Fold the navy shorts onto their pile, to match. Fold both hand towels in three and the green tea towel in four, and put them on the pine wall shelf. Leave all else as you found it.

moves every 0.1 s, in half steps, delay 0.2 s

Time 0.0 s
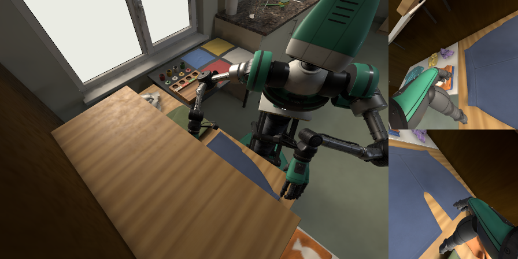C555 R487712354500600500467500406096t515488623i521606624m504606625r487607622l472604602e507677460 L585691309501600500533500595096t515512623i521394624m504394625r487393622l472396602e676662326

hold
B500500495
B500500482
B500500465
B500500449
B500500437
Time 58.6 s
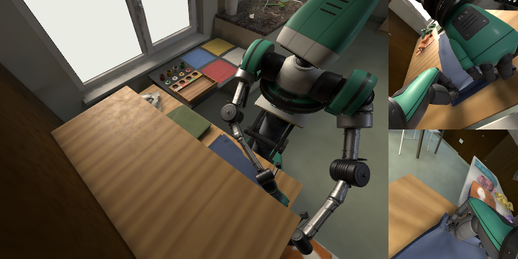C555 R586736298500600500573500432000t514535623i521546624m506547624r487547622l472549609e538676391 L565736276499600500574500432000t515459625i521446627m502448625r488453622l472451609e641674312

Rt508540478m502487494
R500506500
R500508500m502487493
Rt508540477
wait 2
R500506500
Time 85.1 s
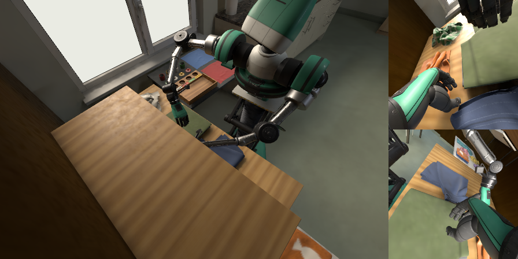C555 R470715413500600500549500413023t515528624i521566625m504566625r487567622l473568610e474642510 L468733364500600500593500464026t515474625i521433625m504432625r488433622l472430609e572672360

R535496487500496500500r500512500 L513448488502510505500m500489500r500489500
R546498481500496500500l500506499 L520456482502512505500l500494500
R555500474502494501500 L525474478503512503500
R562500466504494501500 L529484473503512503500
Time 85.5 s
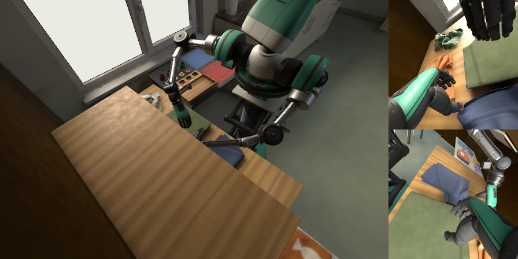C555 R477714410500600500551500414056t515512624i521582625m504583625r487582622l473585610e473643509 L471723362496600501591504458056t515489625i521418625m504417625r488418622l473415609e576669354

R569500459503494503500 L533488470501512503500
R574502455503494503500e483528455 L537490465501512503500
R578502452501494503500 L539490463502512501500
R581502449502492501500 L541492460502512501500
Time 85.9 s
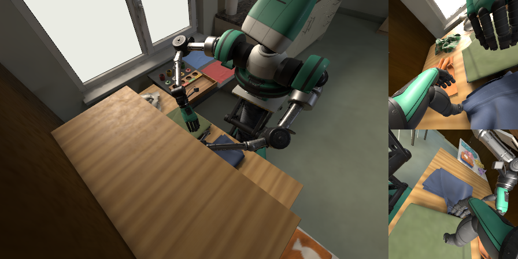C555 R488715403498600502554503416057t515511624i521582625m504583625r487583622l473585609e470649502 L476721357495600502587506451057t515489625i521417625m504417625r488417622l473414610e582670349

R582504447502494501500 L543494459502512501500
R585504444501494503500 L546496457503510503500
R586504442503494503500 L546494457503510503500
R584504442503494503500 L547496455502512501500
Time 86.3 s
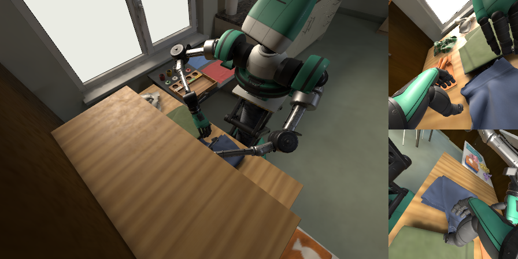C555 R505716393497600504558505418057t515511624i521582625m504583625r487584622l473585609e468657487 L485719349494600504583508444057t515489625i521417625m504417625r488417622l473414610e589671346

R581504443502494501500e507534407 L547498455502512501500
R580506447502494501500 L546500457501512503500
R577506448501492503500 L546500457501510503500
R577508448501492503500 L543502459502510501500
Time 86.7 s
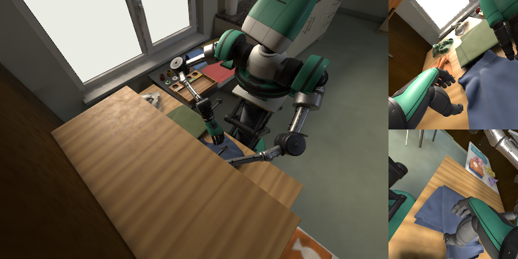C555 R522717381496600506561508421057t515511624i521582625m504583625r487584622l473585609e469665468 L494719340492599506578510438057t515489625i521417625m504417625r488417622l473414610e595671343

R575510449501494503500 L544506457502508501500
R573514448503496503500 L546512457502508501500
R570518449503494503500 L548514458502508501500
R567518452 L543516460504506501500
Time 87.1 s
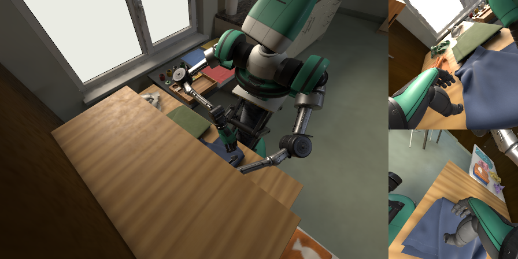C555 R537719370493599508565511424057t515511624i521582625m504583625r487584622l473585609e476670450 L503719331491599508573512433057t515489625i521417625m504417625r488417622l473414610e600671341

R558516460502496501500 L537516465501506503500
R544514469502496501500 L529512473
R529510479 L522508481500502500500
R515504489
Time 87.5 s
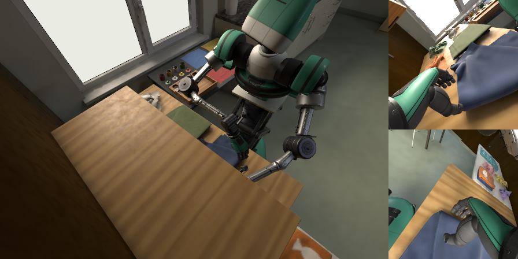C555 R550723361491599511567514427057t515511624i521582625m504583625r487584622l473585609e484673437 L512723324490599510570514430057t515489625i521417625m504417625r488417622l473414610e603672340

L503500499500502500500
hold
hold
R496520500498498499500e496500505 L504522506499504497500
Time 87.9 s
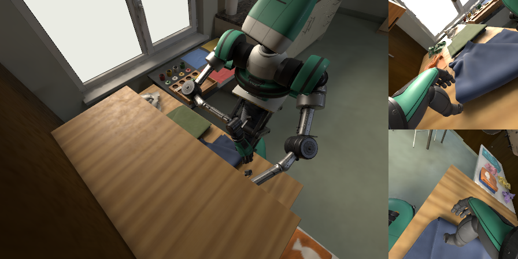C555 R553723359491599510568514428057t515511624i521582625m504583625r487584622l473585609e486674435 L514723322490599510569514429057t515489625i521417625m504417625r488417622l473414610e603672340

R494542500496496499500 L507544509497506497500
R492556499498494499500 L507558511499506497500
R496552500498494499500 L504552506
R498532499 L503532503
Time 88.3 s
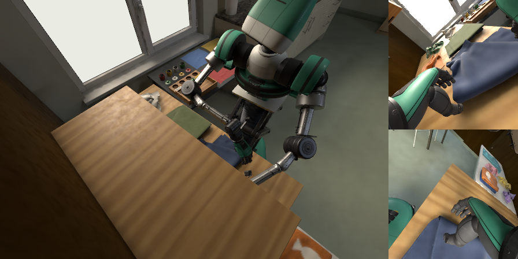C555 R552730359491599509569512429057t515511624i521582625m504583625r487584622l473585609e486675437 L515731323492599509567512427057t515489625i521417625m504417625r488417622l473414610e602673341

R500512500 L502512501498500499500
hold
hold
hold
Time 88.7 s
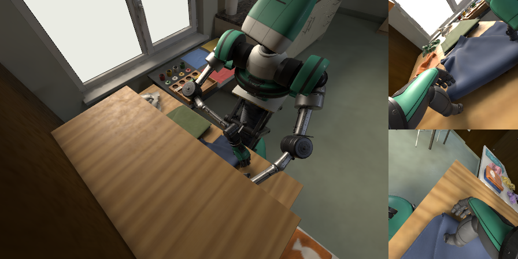C555 R551735359491599508571512430057t515511624i521582625m504583625r487584622l473585609e487677437 L515735324492599509567512427057t515489625i521417625m504417625r488417622l473414610e601675342

R500500500
R500502500 L500502500
R500504500 L500504500
R501504503 L499506502
R499506502 L499506502
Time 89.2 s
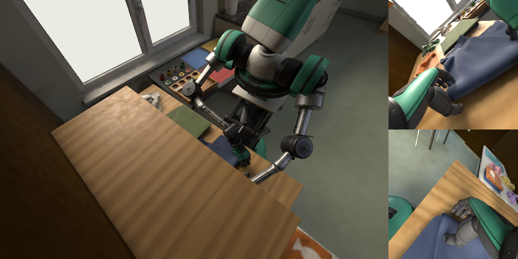C555 R551735359491599508570512430057t515511624i521582625m504583625r487584622l473585609e487677437 L515735323492599509567512427057t515489625i521417625m504417625r488417622l473414610e601675343

R499506502 L499506502
R500506500
R500506500t501499500 L499504502
L499504502
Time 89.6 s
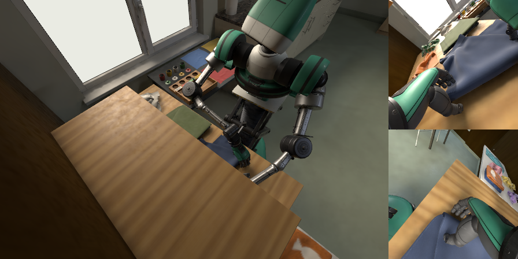C555 R551736359491599508571512430057t515511624i521582625m504583625r487584622l473585609e487677438 L515736324492599509567512427057t515489625i521417625m504417625r488417622l473414610e600675343

Ri500501500 L500504500
hold
Ri500502500 Lt500499499
Rt501500501
Rt500503500i500498500m500498500r500497500l500496500 Lt500497500i500503500m500503500r500503500l500501500
Rt500505500i500495500m500495500r500495500l500494500 Lt500494500i500505500m500505500r500505500l500503500
Rl500494500 Li500505500l500503500
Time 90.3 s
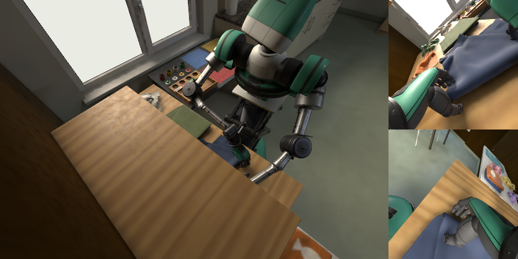C555 R551736359491599508571512430057t515511624i521582625m504583625r487584622l473585609e487677438 L515736324492599509567512427057t515490624i521417625m504417625r488417622l473414610e600675343

Rt500505500i500495500m500495500r500495500l500494500 Li500505500m500505500r500505500l500503500
Ri500495500m500496500r500495500l500494500 Lt500496500i500505500m500505500r500505500l500503500
Rt500505500i500495500m500496500r500495500l500494500 Lt500496500i500505500m500505500r500505500l500503500
Ri500495500m500496500r500495500l500494500 Lt500496500i500505500m500505500r500506500l500503500
